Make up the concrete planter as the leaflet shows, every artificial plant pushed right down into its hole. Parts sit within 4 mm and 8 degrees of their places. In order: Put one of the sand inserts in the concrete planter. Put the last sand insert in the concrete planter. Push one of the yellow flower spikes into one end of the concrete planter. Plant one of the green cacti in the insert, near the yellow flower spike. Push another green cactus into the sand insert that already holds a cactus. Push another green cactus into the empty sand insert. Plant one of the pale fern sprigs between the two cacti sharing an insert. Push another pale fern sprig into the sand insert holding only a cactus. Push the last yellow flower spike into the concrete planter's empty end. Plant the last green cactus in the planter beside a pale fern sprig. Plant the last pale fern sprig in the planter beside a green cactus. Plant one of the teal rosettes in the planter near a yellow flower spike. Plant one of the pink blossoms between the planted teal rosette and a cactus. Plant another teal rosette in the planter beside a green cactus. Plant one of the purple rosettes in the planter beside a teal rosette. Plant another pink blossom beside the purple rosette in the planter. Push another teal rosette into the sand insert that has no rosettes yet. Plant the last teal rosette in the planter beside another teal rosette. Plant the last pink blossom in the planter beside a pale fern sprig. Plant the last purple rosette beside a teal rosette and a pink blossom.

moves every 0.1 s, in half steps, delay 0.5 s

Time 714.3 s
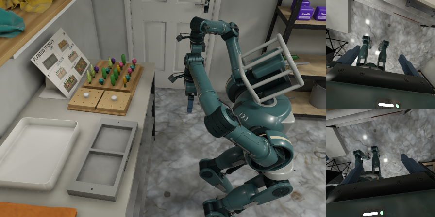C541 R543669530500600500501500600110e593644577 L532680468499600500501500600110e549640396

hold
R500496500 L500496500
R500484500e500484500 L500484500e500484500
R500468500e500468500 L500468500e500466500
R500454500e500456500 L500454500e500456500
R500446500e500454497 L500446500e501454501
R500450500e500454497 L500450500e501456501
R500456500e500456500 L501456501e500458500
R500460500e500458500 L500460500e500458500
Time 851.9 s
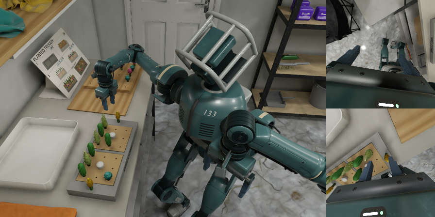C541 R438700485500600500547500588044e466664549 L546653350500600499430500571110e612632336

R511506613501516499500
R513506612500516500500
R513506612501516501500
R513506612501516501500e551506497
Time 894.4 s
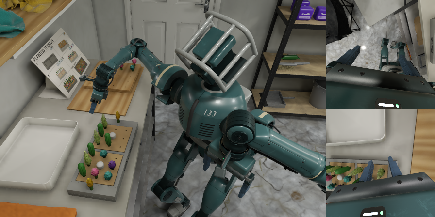C541 R417701480461592490494509599042e472656552 L546653350500600499430500571110e612632336

R531504613499536493500e579500506
R531504613500536494500e572500501
R531504613500534494506e562498497
R531504616499536493500e559500497
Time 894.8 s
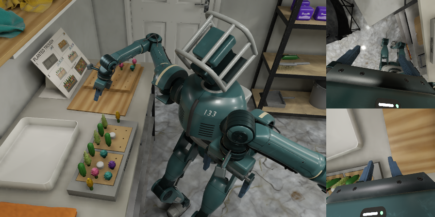C541 R420702504464593498520510598042e492653559 L546653350500600499430500571110e612632336

R530502615499534493500e544522499
R530502609500532494500e527584504
R530504609500532494500e508634503
R531506610499532493500e493632496
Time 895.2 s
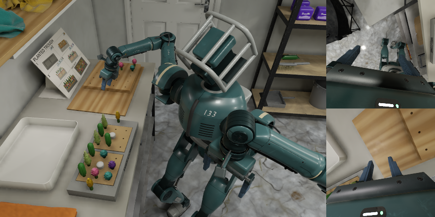C541 R426703528469595505545510589042e509652561 L546653350500600499430500571110e612632336

R533506612499532493500e489590492
R533504612500532494500e492544494
R533502615500530494500e496510499
R530502615500528494500e494490503
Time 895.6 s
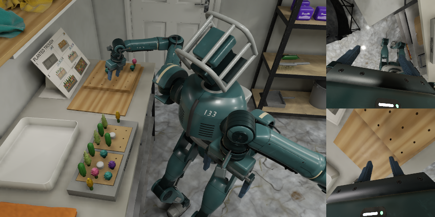C541 R433704552475596511565508575048e519659561 L546653350500600499430500571110e612632336

R530500615501528493500e490480504
R530502612501526496500e486478506
R530504612501524496500e480474506
R528506613501522496500e469474506
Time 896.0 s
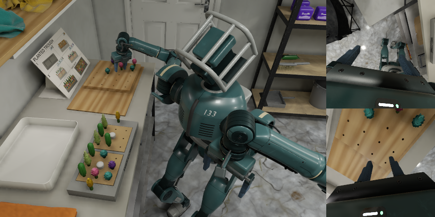C541 R440706575482598513581507558048e519679560 L546653350500600499430500571110e613632336

R526510607501518496500e462472504
R523518596503516497500e456478504
R516522575503512497500e458488500
R507522544503508500500
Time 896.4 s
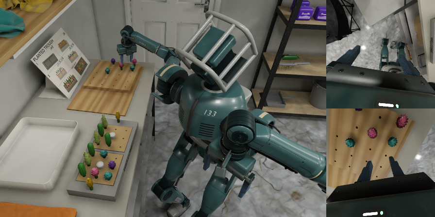C541 R446707598490598515591504541048e517677560 L546653350500600499430500571110e613632336

R501516521503504500500
R499508507
hold
hold
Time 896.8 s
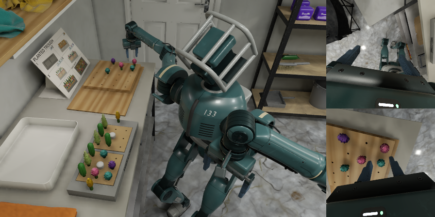C541 R453710620495599515596501528048e509671561 L546653350500600499430500571110e613632336

hold
R500512500
R501528501
R501546501
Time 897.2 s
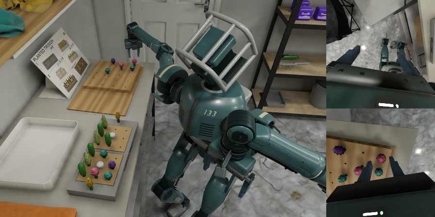C541 R454713626496599516597500524048e505671561 L546653350500600499430500571110e613632336

R500552500
R499542501
R500528500
R500514500
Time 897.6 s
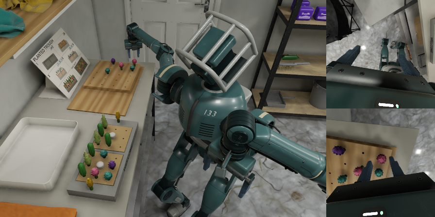C541 R454715626496599516597500524048e505672561 L546653350500600499430500571110e613632336

hold
hold
R500500500500500500460
R500500500500500500460
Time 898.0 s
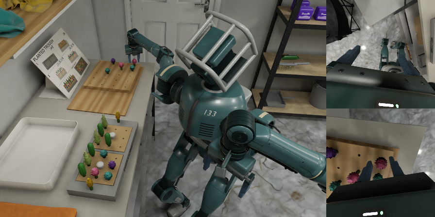C541 R454724626496599516597500524048e506676561 L546653350500600499430500571110e613632336

R500500500500500500460
R500500500500500500465
hold
hold
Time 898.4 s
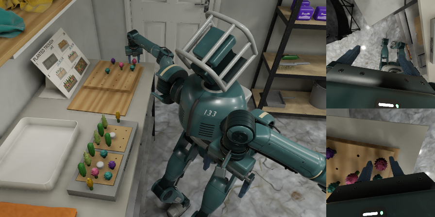C541 R454725626496599516597500524048e506677561 L546653350500600499430500571110e613632336

R500496500
R500482500
R499464499
R499440496500496500500e503474503
R499420490500492500500e507470501
R494408469500488500500
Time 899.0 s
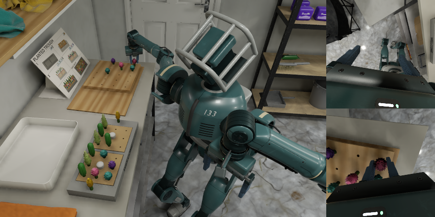C541 R454726626496599516597500524032e506677561 L546653350500600499430500571110e613632336

R490410448500484500500
R483424424500480500500
R480444407500478500500e533500499
R476466394497478500500e528512497
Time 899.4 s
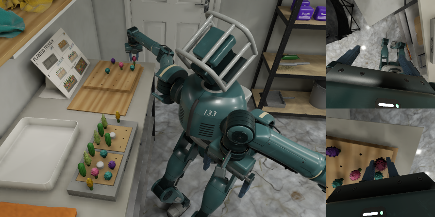C541 R454718626496599516597500525032e506674561 L546653350500600499430500571110e613632336

R477480390497476500500e523516497
R476490385497474500500e517518497
R474494384499472499500e508520497
R474498387499472499500e507504499
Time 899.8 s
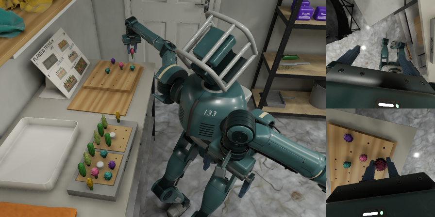C541 R452700616493598516593500536032e511668562 L546653350500600499430500571110e612632336

R474498387497470500500e508486500
R476496385497470500500e496490501
R476496383497468500500e492484503
R473496383497468500500e480476503
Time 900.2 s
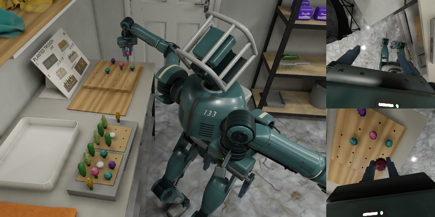C541 R447694593490598515586500551032e517670561 L546653350500600499430500571110e612632336

R474496384499468499500
R474496384500466500500
R474498384499466501500e458472500
R474494384497466500500e449470500
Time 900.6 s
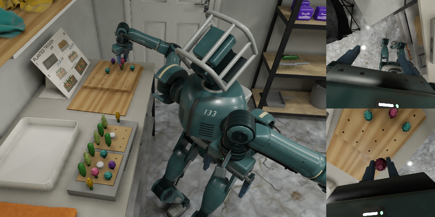C541 R442693570488598513573500568032e517669561 L546653350500600499430500571110e613632336

R477494384499466499500e435476497
R476496385500464500500e434464493
R476496385499464501500
R481496383497466500500
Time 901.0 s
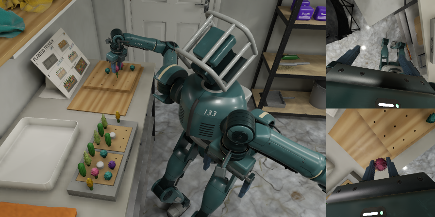C541 R437692546485598510555500583032e511665562 L546653350500600499430500571110e613632336

R486496384497466500500
R491496384500466500500
R497494384500466500500
R505494384500468500500
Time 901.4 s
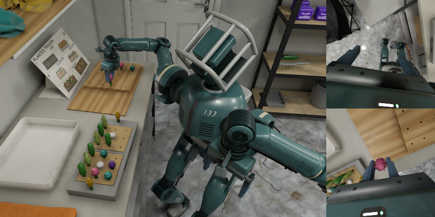C541 R432691522483598506533499594032e499658561 L546653350500600499430500571110e613632336

R511496384499468499500
R518496385499468499500
R524496385497468500500
R532494388499470501500
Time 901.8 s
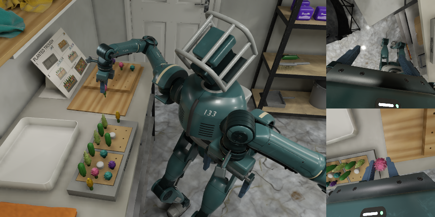C541 R428690498482598502509500600032e480656556 L546653350500600499430500571110e612632336

R538494391500472500500e415522395 Le501500501
R544498391500472500500
R548502392500474500500
R549518400499476499500e455494401
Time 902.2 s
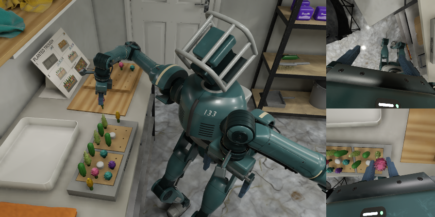C541 R431688474483598498485500599032e458660543 L546653350500600499430500571110e612632336

R548534404499476499500e469488412 Le497504497
R541558417499478501500e477500432
R531580435500480500500e487526445
R521588456499482499500
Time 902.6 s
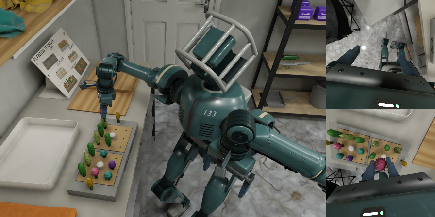C541 R438687451483598494465500594032e440665522 L546653350500600499430500571110e613632337

R511584477499486499500
R504564490497490500500
R501542499
R500520500
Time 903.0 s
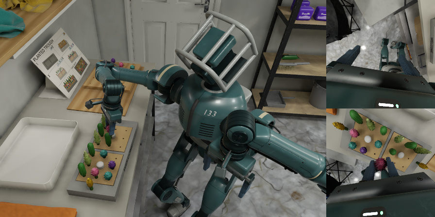C541 R448694431484598492450499586032e433664503 L546653350500600499430500571110e612632336

hold
hold
hold
R497506500
